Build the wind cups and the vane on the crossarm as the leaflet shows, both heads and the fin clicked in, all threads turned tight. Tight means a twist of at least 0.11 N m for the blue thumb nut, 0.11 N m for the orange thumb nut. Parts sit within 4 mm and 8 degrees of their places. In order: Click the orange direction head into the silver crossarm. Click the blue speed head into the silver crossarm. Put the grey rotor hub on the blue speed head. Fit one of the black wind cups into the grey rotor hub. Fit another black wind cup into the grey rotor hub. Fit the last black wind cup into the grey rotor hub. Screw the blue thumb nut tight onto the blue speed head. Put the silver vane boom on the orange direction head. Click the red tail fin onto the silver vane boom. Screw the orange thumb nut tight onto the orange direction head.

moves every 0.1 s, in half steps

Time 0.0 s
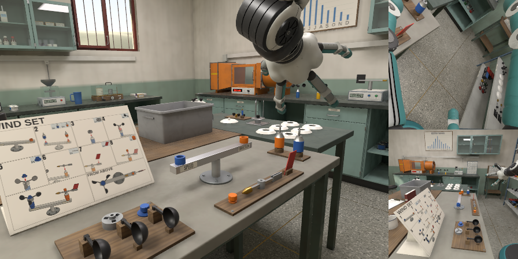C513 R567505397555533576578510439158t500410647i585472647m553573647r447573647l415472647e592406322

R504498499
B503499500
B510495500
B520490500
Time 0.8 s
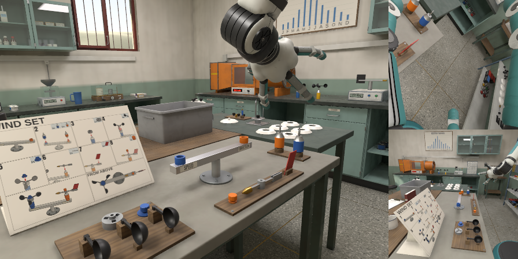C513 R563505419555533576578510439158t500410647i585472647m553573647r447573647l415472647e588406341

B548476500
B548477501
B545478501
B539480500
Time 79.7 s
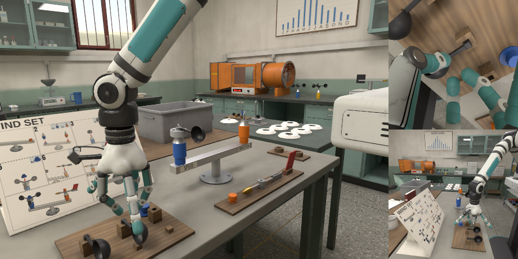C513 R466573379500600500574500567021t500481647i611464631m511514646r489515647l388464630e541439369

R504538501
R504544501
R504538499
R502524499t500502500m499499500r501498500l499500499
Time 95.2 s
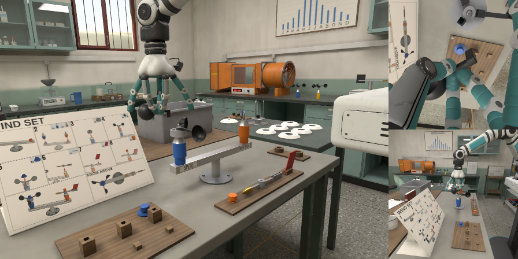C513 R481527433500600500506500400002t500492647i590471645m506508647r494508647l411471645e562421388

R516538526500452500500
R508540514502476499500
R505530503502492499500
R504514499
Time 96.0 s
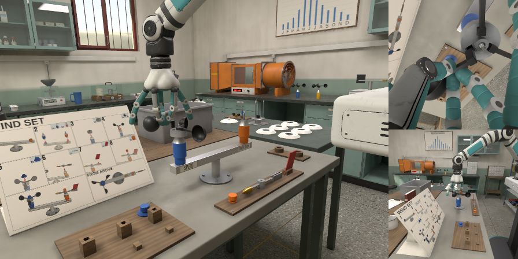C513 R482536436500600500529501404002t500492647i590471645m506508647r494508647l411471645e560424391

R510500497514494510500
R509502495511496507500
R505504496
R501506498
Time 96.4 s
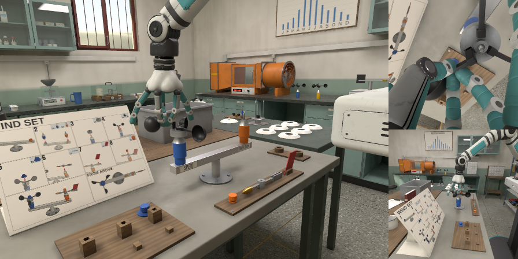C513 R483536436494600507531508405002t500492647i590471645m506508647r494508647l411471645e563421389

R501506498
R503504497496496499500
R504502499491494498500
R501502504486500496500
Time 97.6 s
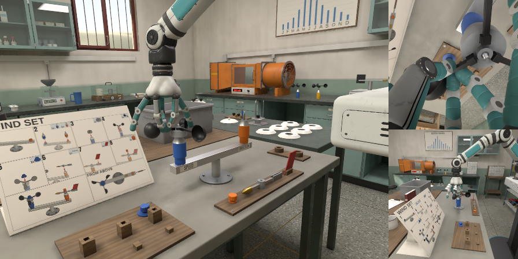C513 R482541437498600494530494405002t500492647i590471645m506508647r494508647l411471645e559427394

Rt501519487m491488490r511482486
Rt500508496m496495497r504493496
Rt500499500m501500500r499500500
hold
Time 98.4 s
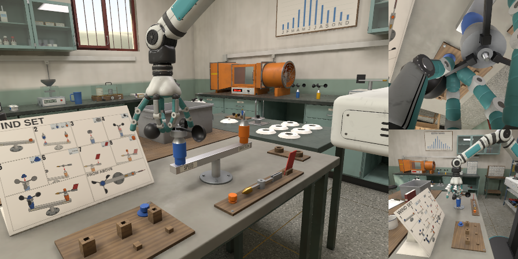C513 R482541437498600494530494405008t500489647i590471645m508510647r493510647l411471645e559427394

Rt500491499i513496492m504505500r496505500l487496493
Rt500494500i516495490m503504500l487496492
Ri513496491r498503500l485495489
Ri510497492l489496491
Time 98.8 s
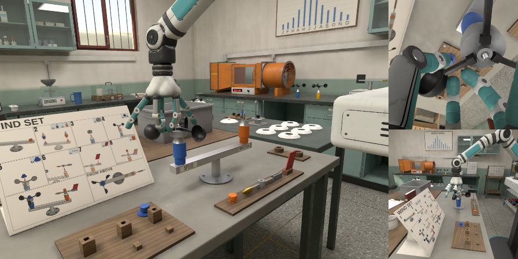C513 R482541437498600494530494405021t500481646i605466636m511515646r489514647l397466637e559427394

Ri508498494l491497493
R504488501
R504476501i503499497
R504458499
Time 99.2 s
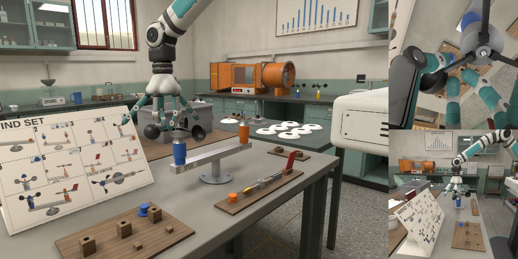C513 R483539437498600494530494405022t500481647i612464630m511515646r489515646l388463629e560426394

R502444499
R502450499
R502466499
R502482499
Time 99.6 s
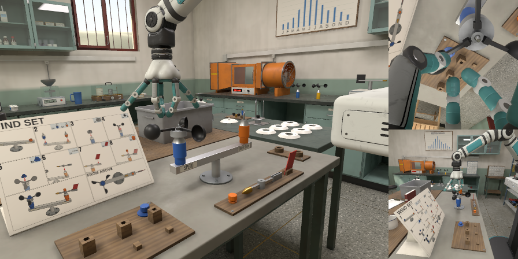C513 R483529437498600494530495405022t500481647i612464629m511515646r489515646l388463630e562423392

R502492501
hold
R504498499
hold
R504498499t500492503i497501503m505507503r495507503l503501502
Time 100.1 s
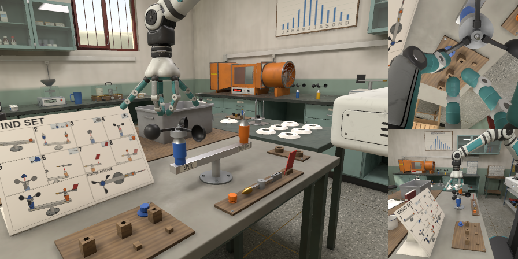C513 R482528437498600494530494405022t500481647i612464629m511515646r489515646l388463630e563422392

Rt500470507i489503509m518525507r482525507l511504508
Rt500448505i480506515m532544505r468544505l520507514
Rt500444498i477507515m535549498r465549498l522507514
Rt500457493i482506510m526536493r474536493
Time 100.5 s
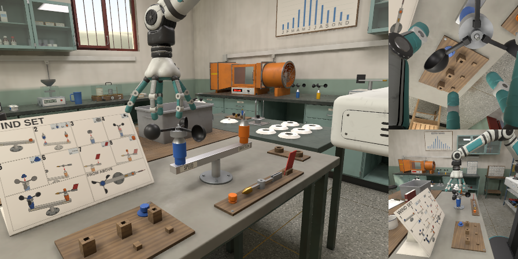C513 R483528437498600494530494405117t500433653i596469642m539553653r461553653l405469642e563422392

Rl510503505
hold
hold
hold
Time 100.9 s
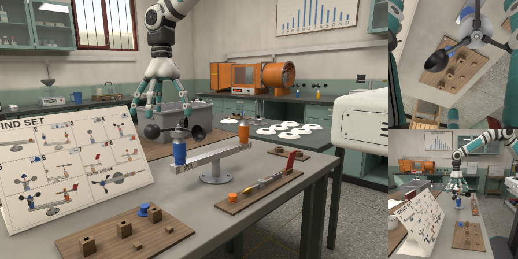C513 R483528437498600494530494405158t500410647i586472647m552572647r448572647l414472647e563422392

R501486498500502500500t500507500i498501500m499498500r501499500l502501500
R499470490500508500500t500511500i495502500m496495500r503495500l506502500
R491458471500522500500t500512500i492503500m495493500r505493500l508503500
R481454451501538498500t500509500i491503500m494492500r506492500l509503500
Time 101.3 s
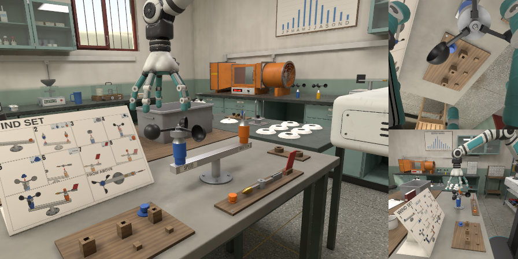C513 R481523434498600494522494403148t500420647i580474647m549567647r451568647l420474647e564420390

R471458432503554497500t500506500i490503500m494492500r506492500l510503500
R466470423505564496500t500505500i490503500m494491500r506492500l510503500
R469500426503562497500t500504500i490503500m493491500r506491500l510503500
R475534437501552498500t500504500i490503500m493491500r506491500l510503500
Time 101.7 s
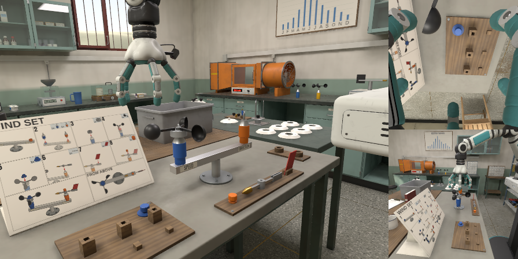C513 R474518418499600498478498403127t500428647i568478647m542557647r458558647l432478647e562418382

R481574451501542498500t500505500i490503500m493491500r507491500l510503500
R485602463502532499500t500507500i490503500m493491500r507491500l510503500
R490616474500522500500t500508500i489503500m493491500r507491500l510504500
R495618483501514502500t500508500i489504500m493490500r507491500l510504500
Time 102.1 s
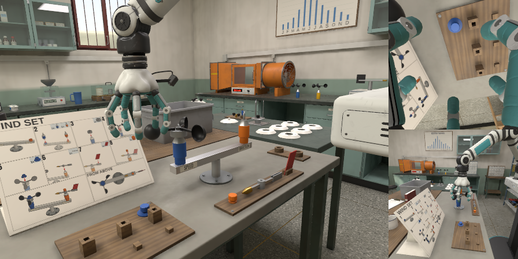C513 R470536410500600499455499411107t500434647i558481647m534548647r465548647l442481647e554426381

R498618488501508502500t500508500i489504500m493490500r507491500l511504500
R502616491501504502500t500508500i489504500m493490500r507490500l511503500
R501608496t500509500i489504500m493490500r507490500l511503500
R502592499t500509500i489504500m493490500r507490500l511504500
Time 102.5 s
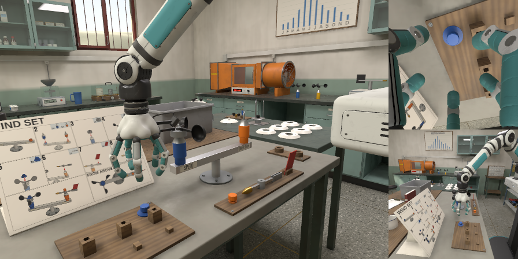C513 R469565408500600499450499414078t500446647i543486647m525535647r474536647l456486647e545438383

R504564499t500510500i489504500m493490500r507490500l512504500
R504538499t500511500i489503500m497495500r504494500l512504500
R502516499t500511499i494502499m497495499r504495499l506502499
Rt500511499i495501499r503496499l505502499
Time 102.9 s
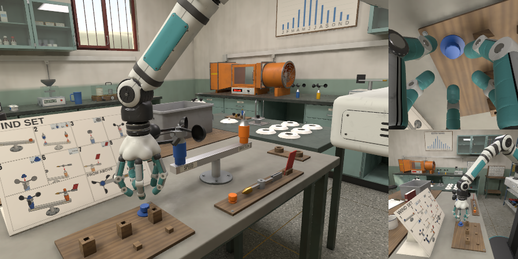C513 R469576408500600499450499413056t500459647i531490647m519526647r480527647l469490647e541444384

Rt500511500m498498500r502497500
Rt500505498i491503497m495494497r505493497l509503497
Rt500499500i499500500m499500500r500499500l501500500
R504500499t500501501i498501501m499498501r501498501l502500501
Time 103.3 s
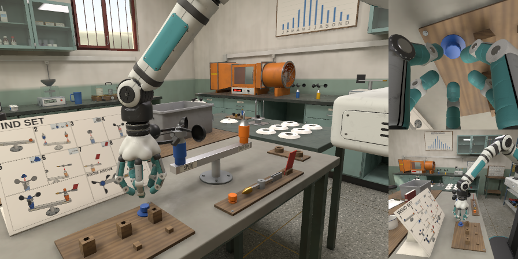C513 R469576408499600499450499413042t500467646i526492645m516522645r484522645l475492645e541444384

R504506501t500503501i499501501m499499501r501499501l501500501
R504512501502502499500i497501501
R506516500t500506500m499498500
R506522500499500498500t500504500i499500500m500499500
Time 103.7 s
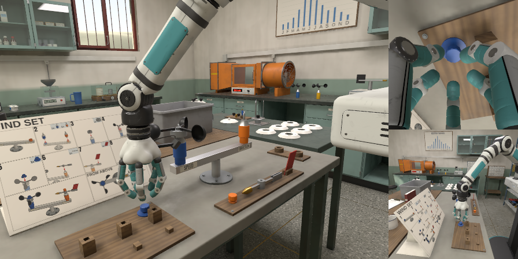C513 R469578408500600500449500414039t500470647i525492647m515521646r485521646l475492646e541446384

R504534501t500506498i492503496m495493497r505492497l509503497
R502540501t500501500i500500499m499500500r500500501l500500501
R504534499t500501501i502499501m501501501r499501501l499500501
R504522499t500501501i501499502m501501502r500501502l499500502
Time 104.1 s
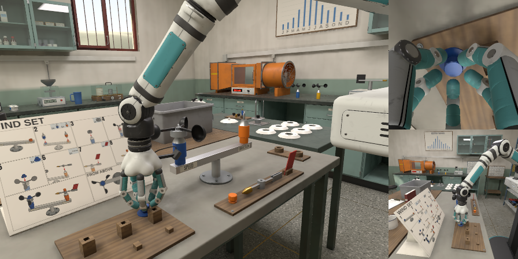C513 R470587408501600500450500414033t500474647i523493645m514519646r486519646l477493646e538451385

Rt500505500i496501501m498497501r503496500l504501500
Rt500506500i496501500l505502500
Rt500506500i495502500m496495500r504495500l506502500
Rt500505500i495502500m497495500r503496500l505502500
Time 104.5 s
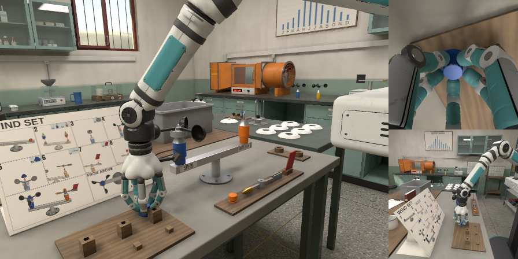C513 R470588408500600500450500414024t500480647i520493647m512517647r489516647l481494647e538452386

R502498499t500503499i497501499m498497499r502497499l503501499
Rt500507496i491503495m494492494r505492494l509503494
Rt500511493i485505491m490487490r509487490l516505490
R502492499t500512493i484505490m489485489r510486489l517505489
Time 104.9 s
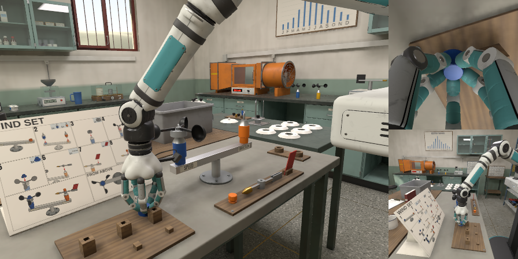C513 R470588408501600500449500414019t500482646i517494646m510514646r490514646l483495646e538452385

R502478499t500512493m490486490
R504454501i484506490
R504422501
R505394503500496500500t500512493m490486490r509486490l517504490
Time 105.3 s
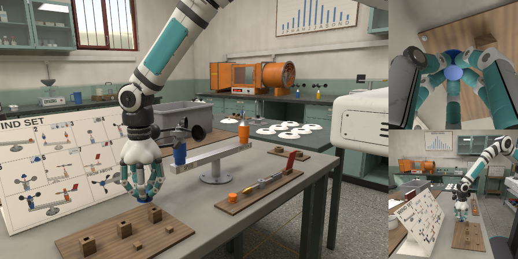C513 R470575408500600500450500413019t500482646i517494646m510514646r490514645l484495646e541445385

R506378505500492500500t500513493i483507489m489485489r510485490l518504489
R509370510500488500500t500514492i482507488m489484488r511484489
R513370515500484500500l519505489
R519372521500474500500i482507489m489484489
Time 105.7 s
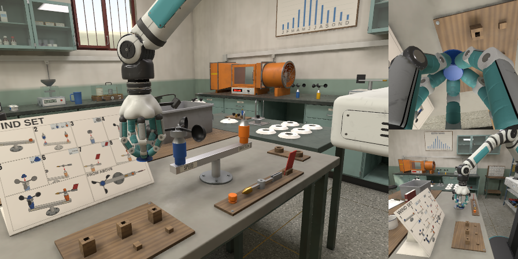C513 R472547411500600500460500408019t500482646i517494645m510514646r490514645l484495646e551429382

R527376534499462498500
R537390545499448498500
R548418561500430500500
R555446571500418500500
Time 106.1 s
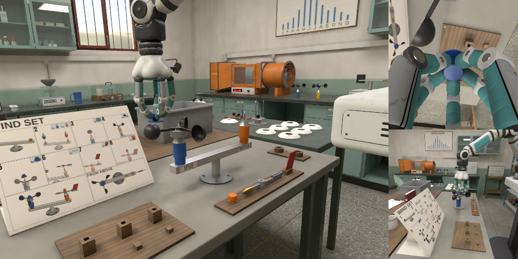C513 R480526422500600500504500400019t500482646i517494645m510514646r490514645l484495646e562419383

R558472572501414498500
R555488571502414499500
R548508563500424500500
R540522550500440500500
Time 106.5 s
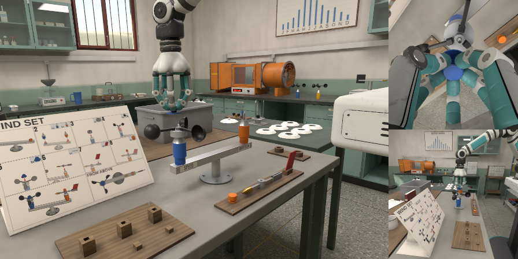C513 R491526437500600500560500420019t500482646i517494645m510514646r490514645l484495646e568416388

R525528528502464499500
R512528511502486499500
R504518501500496500500m490484489r510484489l519504489
R504506499
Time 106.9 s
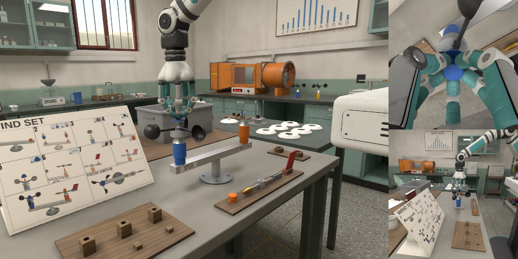C513 R493531440500600500569500427019t500482646i517494645m510514646r490513645l484495646e568418391

hold
hold
R502508499
R500520500
R500522500
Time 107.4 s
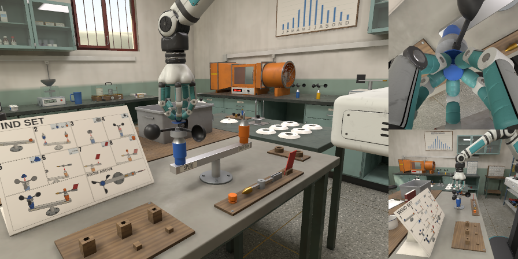C513 R493533440500600500569500427019t500482646i517494645m510514646r490513645l484495646e567419392

R502518499501508502500
R504508499501542502500
R502502499500580500500
R502502499500598500500
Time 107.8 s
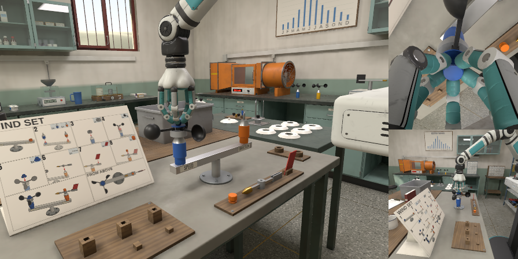C513 R493535440500600500543500410019t500482646i517494645m510514646r490513645l484495646e566420392

R502502499500602500500
R502502501498604501500
R502502501498604501500
R502502501500602500500
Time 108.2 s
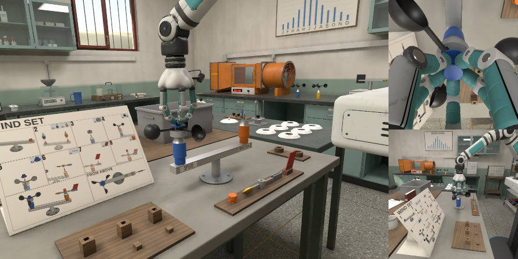C513 R492535440500600500467500406019t500482646i517494645m510514646r490513645l484495646e566420392

R502502501500602500500
R502502501501604502500
R502502501501604502500m491483489l519503489
R502502501498602501500
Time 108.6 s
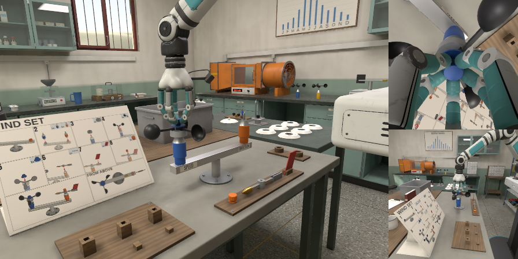C513 R492536440500600501410500456019t500482646i517494645m510514646r490513645l484495646e566420392

R504502501498602501500
R504502501500602500500
R504502501500602500500
R504502499501604502500
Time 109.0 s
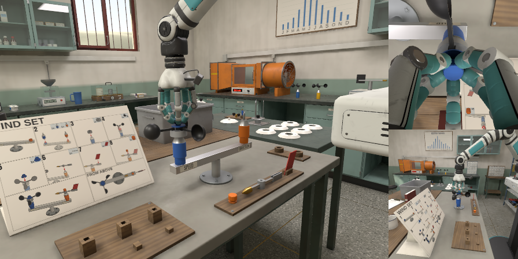C513 R492536440500600500405500530019t500482646i517494645m510514646r490513645l484495646e566420392

R504502499501604502500
R504502501500602500500
R504502501500602500500
R506502498501602502500
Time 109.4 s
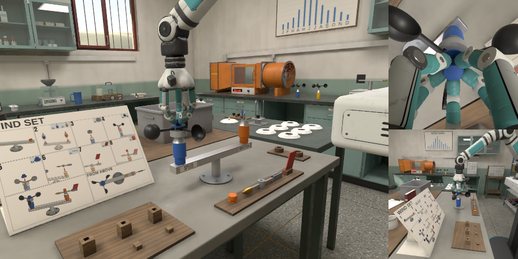C513 R493536440500600500445500584019t500482646i517494645m510514646r490513645l484495646e566420392

R506502498501602502500
R506502498500604500500
R504502499500604500500
R504502499500602500500
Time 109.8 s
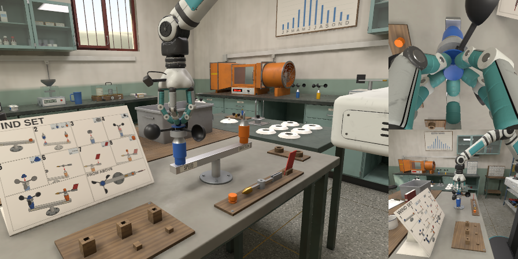C513 R493536440500600500529500596019t500482646i517494645m510514646r490513645l484495646e566420392

R504502499501602502500
R504502499501604502500
R504502499500604500500
R504502499500602500500
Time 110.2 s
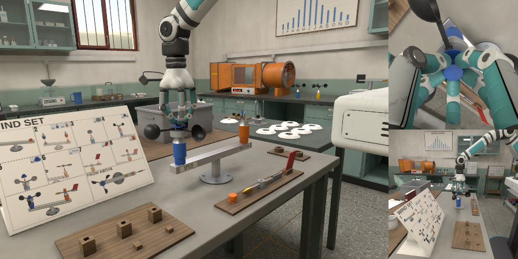C513 R493536440500600500583500556019t500482646i517494645m510514646r490513645l484495646e566420392

R504502499500602500500
R504502499500602500500i482508489m490484489r510485490l519502489
R504502499500592500500
R504502499500556500500
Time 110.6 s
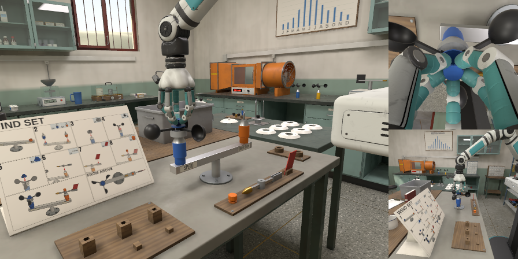C513 R493536440500600500597500476019t500482646i517494645m510514646r490513645l484495646e566420392

R504502499500520500500
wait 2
R504498499t500510495i487506493m493488493r507489494l514502493
R504496499t500503498i496502498m498496498r502497498l504500498
Rt500499500i500500499m500501500r500500499l499500500
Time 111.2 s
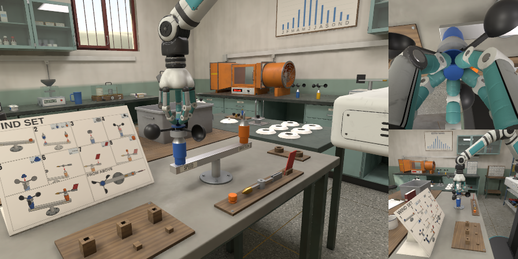C513 R493536440500600500595500468020t500482646i517494646m510514646r490514646l483495646e566419392

R504496499500492500500i501500500r500501500
R504496499500456500500m500500499r500501500
R502498499500420500500t500500499m501500500r500501500l500500499
R502498499500402500500t500497499i502499499m502502499r498502499l497499499
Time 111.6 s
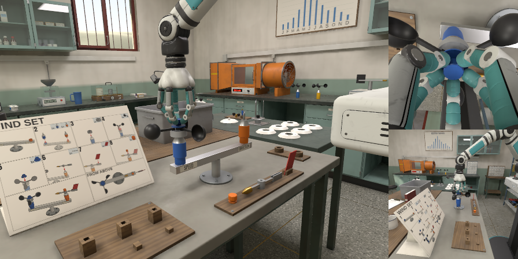C513 R493535440500600500600500499023t500480646i519494646m511516646r489515646l482494646e566419392

R502498499500398500500r498502499
R502496501500398500500t500498500i502498499l498499500
R504496501500400500500i501499500r500501500
R504498501500400500500t500500501i501500501m501501501r499501501l499499501
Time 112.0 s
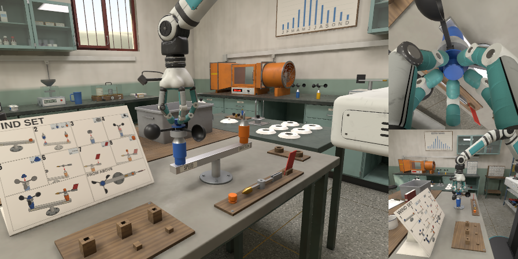C513 R493535440500600500572500570028t500477645i521492645m513518645r487517645l480493645e566419392

R502498499500398500500t500499501i501500501r499502501l498499501
R502498499500398500500m501501501
R502498499500398500500
R504498501500398500500t500499500
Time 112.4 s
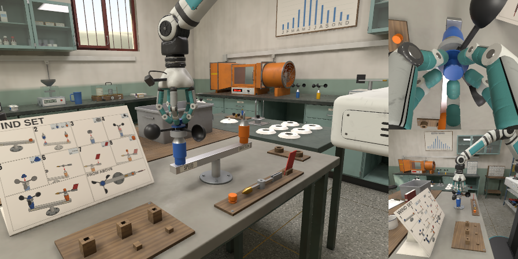C513 R493535440500600500502500600030t500477646i522492646m514519646r487519646l478493646e566419392

R504498501500400500500
R502498499500400500500
R502498499500398500500i501500500
R504498499500398500500
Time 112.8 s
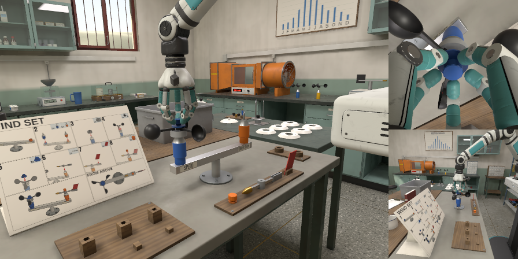C513 R493535440500600500432500573031t500476646i522492646m514519646r486519646l478492646e566420392

R504498501500398500500
R502496501500400500500
R502496499500400500500
R504498499502398499500
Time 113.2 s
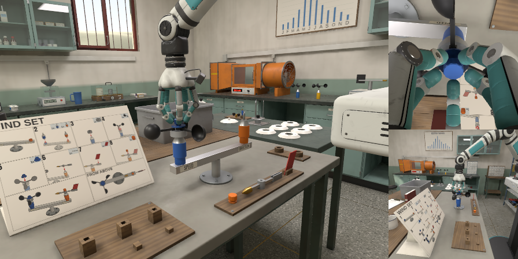C513 R493535440500600500400500505031t500476646i523492646m514519646r486519646l478492646e566420392

R504498499502398499500
R504498499500398500500
R502498499500398500500
R502498499500400500500
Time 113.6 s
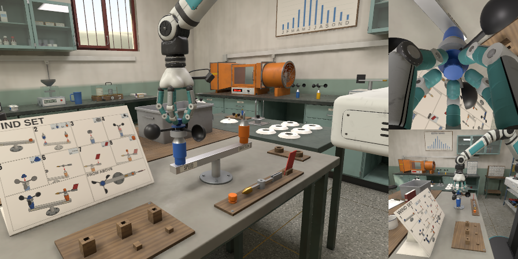C513 R493535440500600500426500433031t500476646i523492646m514519646r486519646l478492646e566420392

R502498499500400500500
R504498501500398500500
R504498501500398500500
R504498499500398500500
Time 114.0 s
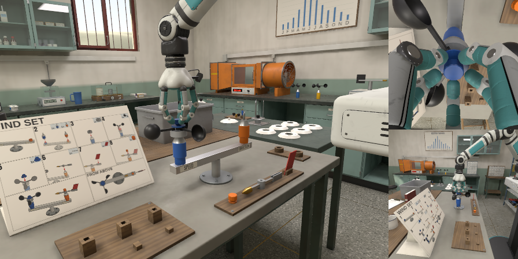C513 R493535440500600500494500400031t500476646i523492646m514519646r486519646l478492646e566420392

R504498499500398500500
R504498499500400500500
R502498499501410502500t500502500i499500500m499499500r500499500l501501500
R502498499501446502500t500504500i496501500m497496500r502497500l504502500
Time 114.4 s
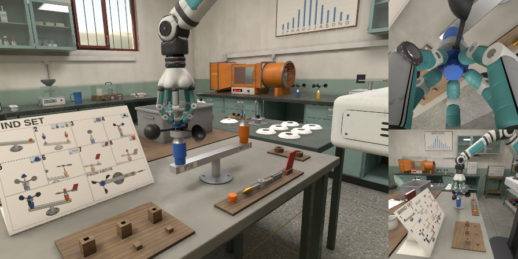C513 R493535440500600500563500422031t500476646i523492646m514519646r486519646l478493646e566420392

R504496501500482500500t500504500
Rt500504500i496502500m497496500l504501500
R502498499t500504500i496502500m498497500r502497500l504501500
Rt500504500i496502500m500499500l500499500
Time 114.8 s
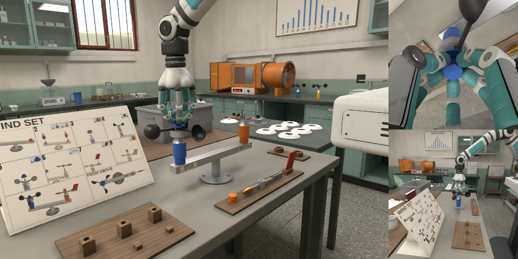C513 R493535440500600500569500428023t500481647i519494646m511516647r488516646l481494647e566420392

Rt500501500i499500500m499498499r500501500l501500499
Rt500506497i492502495m493491494r505494496l509503495
Rt500511493i485505490m489485489r509487490l517506490
Rt500514492i481506488m487481487r512483488l521507488
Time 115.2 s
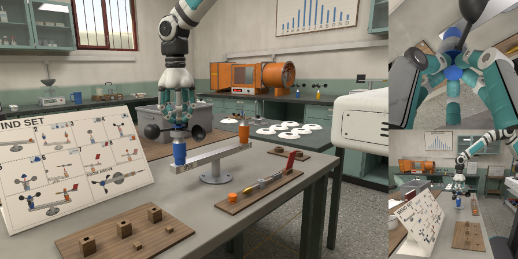C513 R493535440500600500569500428019t500483646i516494645m510515646r490515645l483494646e566420392

R504498499500510500500t500513492m487482487r511484489l519507488
R504498499500548500500l518507489
R504498499501584502500i483507489r510485490
R504498499501598502500
